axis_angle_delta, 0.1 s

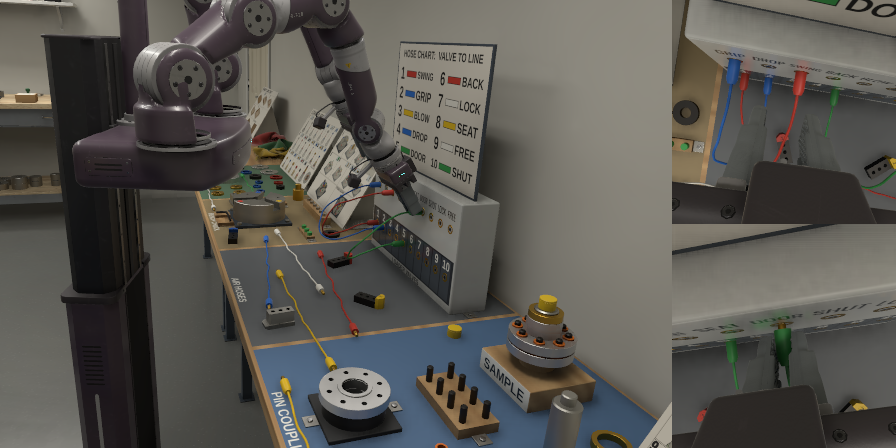R 515 101 198, 52 17 -84, 31 -95 0, 14. L 419 273 288, 45 13 -89, 29 -96 0, 30. Base. Camera 297 -1110 550, 3 95 -31, 100 -2 4

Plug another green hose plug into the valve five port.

right position: 1.0 0.3 0.3; rotation: 0.17 -0.99 0.00 1.3; gripper: 0.0
left position: 0.1 0.0 -0.1; rotation: -0.15 0.99 -0.01 0.1
